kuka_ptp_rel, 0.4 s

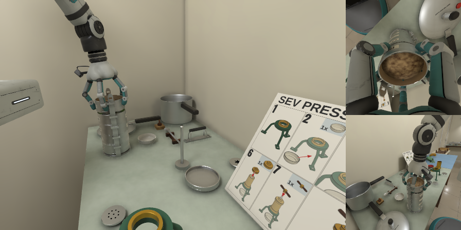R joints -60 17 126 -8 33 48, 295 375 202, 11 4 -99, 94 32 12, 97, tips 0 -58 147, 53 -18 147, 33 44 146, -33 45 146, -54 -18 146. Torso joints 774. Base. Camera 505 -295 373, 3 94 -33, 100 -4 -2

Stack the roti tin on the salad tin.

PTP_REL {A1 -0.01, A2 0.91, A3 0.21, A4 -0.26, A5 -1.12, A6 0.31}
GRIP(83.7)
SET_thumb({thumb_x 0.0, thumb_y -15.3, thumb_z 2.0})
SET_index({index_x 28.1, index_y -11.2, index_z 8.0})
SET_middle({middle_x 15.3, middle_y 23.7, middle_z 7.0})
SET_ring({ring_x -15.9, ring_y 20.7, ring_z 6.0})
SET_little({little_x -28.9, little_y -7.2, little_z 8.0})
